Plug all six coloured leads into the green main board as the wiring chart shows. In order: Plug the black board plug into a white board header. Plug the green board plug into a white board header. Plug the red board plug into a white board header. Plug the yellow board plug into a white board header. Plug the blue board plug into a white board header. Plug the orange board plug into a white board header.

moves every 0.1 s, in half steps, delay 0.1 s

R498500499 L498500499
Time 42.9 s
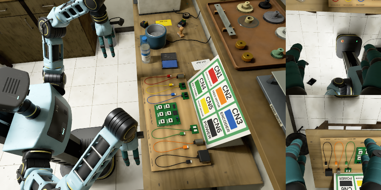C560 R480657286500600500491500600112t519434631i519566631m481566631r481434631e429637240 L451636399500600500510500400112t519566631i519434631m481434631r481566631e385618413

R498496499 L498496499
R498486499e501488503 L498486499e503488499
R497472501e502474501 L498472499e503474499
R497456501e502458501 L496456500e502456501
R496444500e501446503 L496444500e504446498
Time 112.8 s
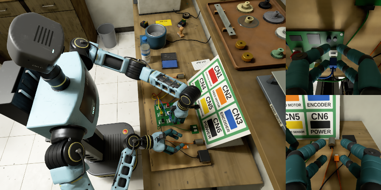C560 R529692297593534510510500401026t519479631i519521631m481521631r481479631e454669219 L529704332481598497511499401010t519513631i519487631m481486631r481514631e480660380

L499500502
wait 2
L497504501503498499500m500509497
L496510502503496499500
L496512502m500510496r500491498
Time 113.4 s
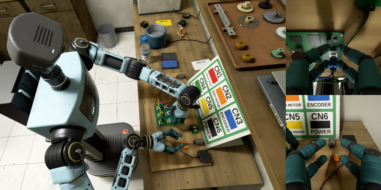C560 R529692297593534510510500401026t519479631i519521631m481521631r481479631e454669219 L529704332481598497511499401010t519513631i519487631m481486631r481514631e479660380

L496512502
L496510502
L497508501
L502506501
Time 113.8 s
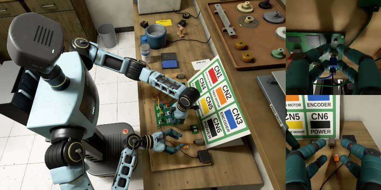C560 R529692297593534510510500401026t519479631i519521631m481521631r481479631e454669219 L529706332481598498512500401010t519513631i519487631m481486631r481514632e479661380

L505504503501500498500r500490496
L503504502502500485500
L499504502504500472500
L494506501505500463500
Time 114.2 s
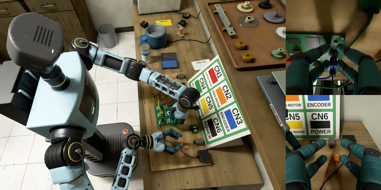C560 R529692297593534510510500401026t519479631i519521631m481521631r481479631e454669219 L530707332482598498512500401010t519513631i519487631m481487631r481514632e479661380

L492506502504500460500
L492506502504500464500
L492508502502500471500r500490496
L493508500502500478500
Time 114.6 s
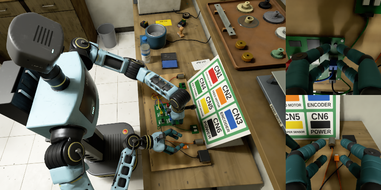C560 R529692297593534510510500401026t519479631i519521631m481521631r481479631e454669219 L530707332503600501513500401010t519513631i519487631m481486631r481514631e477668386

L494510501501500484500m500510497
L497510501
L497512501
hold
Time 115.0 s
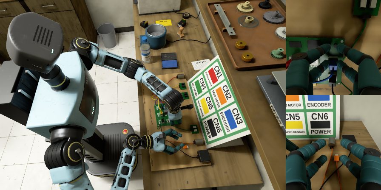C560 R529692297593534510510500401026t519479631i519521631m481521631r481479631e454669219 L529708332513599501513500401010t519513631i519487631m481486631r481513631e475670389

hold
Lm500511496
Lm500512496
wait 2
L498502503r500491497
L496498502
L496496502
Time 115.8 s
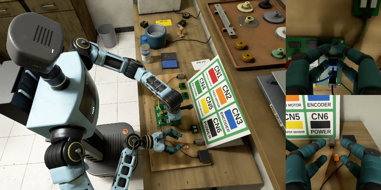C560 R529692297593534510510500401026t519479631i519521631m481521631r481479631e454669219 L529708332514599501512500401010t519513631i519487631m481486631r481513631e475671389

L497494501t500506500i500493500m500506497r500497498
Lt500507500i500492500m500504497r500499498
L497494501m500502497r500500498
Lm500501498r500501499
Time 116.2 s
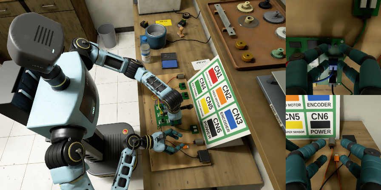C560 R529692297593534510510500401026t519479631i519521631m481521631r481479631e454669219 L529708332514599501513500401021t519519631i519482631m481485631r481515630e475671389

Lm500501498r500502499
Lm500500499r500503500
Lm500499499r500504501
Lm500498500r500504501
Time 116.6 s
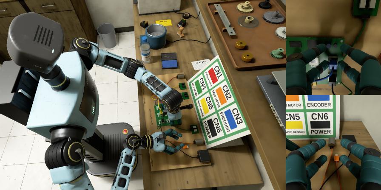C560 R529692297593534510510500401026t519479631i519521631m481521631r481479631e454669219 L529707332514599501513500401025t519520631i519479631m481484629r481517630e475670389

Lr500503501
Lm500497501
Lm500497502
hold
Lm500498501
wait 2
L499478509501500498500t500501500m500499500r500501500
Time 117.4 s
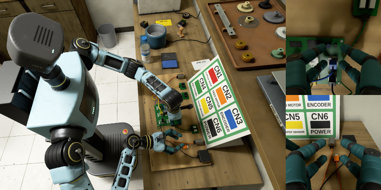C560 R529692297593534510510500401026t519479631i519521631m481521631r481479631e454669219 L529707332514599501513500401025t519520631i519479631m481480631r481520631e475670389

L500456522502500494500e508486521
L495434549502500485500e506488551
R499500502 L489422576502502478500
R503508499500500496500e486516503 L482422602502502475500
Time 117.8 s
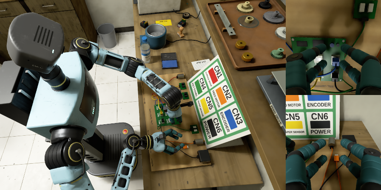C560 R529692297593534510510500401026t519479631i519521631m481521631r481479631e454669219 L530702334517599502512500401026t519521631i519479631m481479631r481521631e476669392

R510520495501500491500e470530507 L478428616503502476500
R517538492501500487500e449550513 L474438626503500476500
R520548487501498484500e438558520 L471446631505500477500
R516548486500500486500e438554522 L469454634505500477500
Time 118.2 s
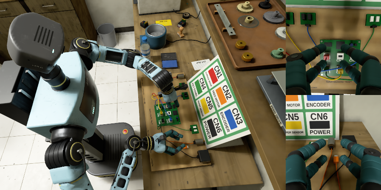C560 R531695296595531510511501401026t519479631i519521631m481521631r481479631e451672220 L527690351531595503511499401026t519521631i519479631m481479631r481521631e473670409

R510540488500500488500e449544520 L466462635505500477500
R504526493e467528515 L461472636504500474500
Re483516508 L460482631505500470500
L461494606505500473500
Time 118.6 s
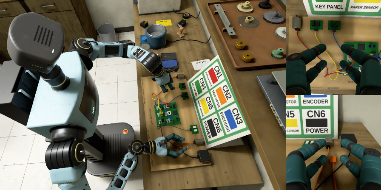C560 R533701294596525511511500401026t519479631i519521631m481521631r481479631e442680223 L523684372544590504511499401026t519521631i519479631m481479631r481521631e463669428

L468504572506500475500
L478508538
L488506516503500492500
hold
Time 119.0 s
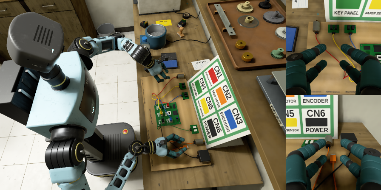C560 R533702295596524511511500401026t519479631i519521631m481521631r481479631e441681223 L518683386556583506511500401026t519521631i519479631m481479631r481521631e449668441

hold
hold
R508510503e494514513
R517524504e489526524
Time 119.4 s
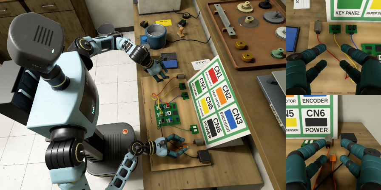C560 R533702294596524511511500401026t519479631i519521631m481521631r481479631e441681223 L517684387557582506511500401026t519521631i519479631m481479631r481521631e447668442

R524534503e483536534
R524538503t500505500i500495500m500496500r500505500e479538537
R515532502e480532532
R509524501t500505500i500495500m500496500r500505500e481526526
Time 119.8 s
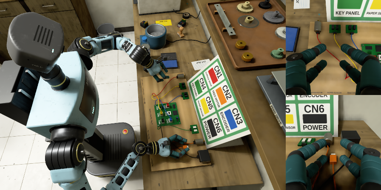C560 R537707295596524511511500401022t519481631i519519631m481520631r481481631e439685228 L517684387557582506511500401026t519521631i519479631m481479631r481521631e447668442

Rt500505500i500495500m500496500r500505500e484518518
Rt500503500m500496500e484514514
Rt500503499i500496499m500496499r500504499
R498498499t500506498i500491497m500491497r500509497e485510512
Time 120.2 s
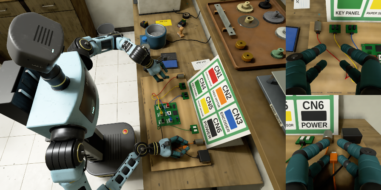C560 R538709295596524511511500401012t519486631i519514631m481516631r481485631e436689231 L517684387557582506511500401026t519521631i519479631m481479631r481521631e447668442

R498494499t500501500i500499500m500498500r500502500e485510512
R498490499t500499501i500501501m500498501e485510512
R497482501e489508510
R497476501m500497500e493506507
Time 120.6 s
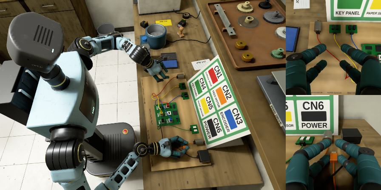C560 R538709295596524511511500401007t519488631i519511631m481515632r481485632e434690233 L517684387557582506511500401026t519521631i519479631m481479631r481521631e447668442

R497480501m500496499e495504504
Rr500503499e498502503
R498494499m500496499
hold
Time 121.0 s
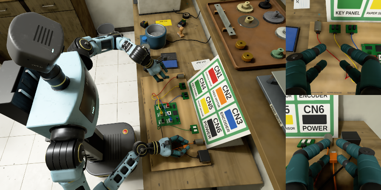C560 R538706295596524511511500401009t519487631i519513631m481515632r481485632e433691233 L517684387557582506511500401026t519521631i519479631m481479631r481521631e447668442

Rm500496499r500504499
Rm500496498r500504498
R500490500500500504500m500495498e503502502
R499476502498500511500r500505498e507504504
R498458506497500519500e524502503
R497448512496500533500e549498505
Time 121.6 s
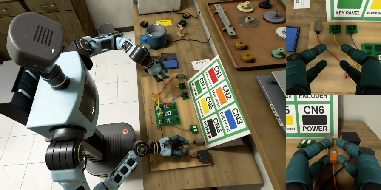C560 R538705295596525511511500401009t519487631i519513631m481514631r481485631e433691234 L517684387557582506511500401026t519521631i519479631m481479631r481521631e447668442

R495444523495500542500m500495498e572496513
R491444532496500547500r500506498e586498529
R488448542495498549500
R486452548494498551500m500495498
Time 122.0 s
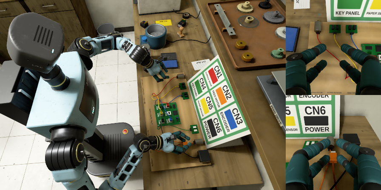C560 R538698297591542509510500401010t519487631i519513631m481514631r481485631e442691235 L517683387557582506511500401026t519521631i519479631m481479631r481521631e447668442

R485456554494498551500r500507498
R484462559496498552500m500494498e606492586
R481468564496498552500e605480588
R481472566494500551500
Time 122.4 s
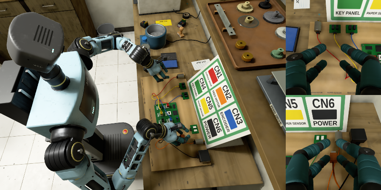C560 R536691306574567508511500401010t519487631i519513631m481514631r481486631e457691247 L517684387557582506511500401026t519521631i519479631m481479631r481521631e447668442

R481478566495500549500r500507498
R481484571495500549500e580458586
R483490572495498549500m500493498e588434556
R484496570495498549500e591412532
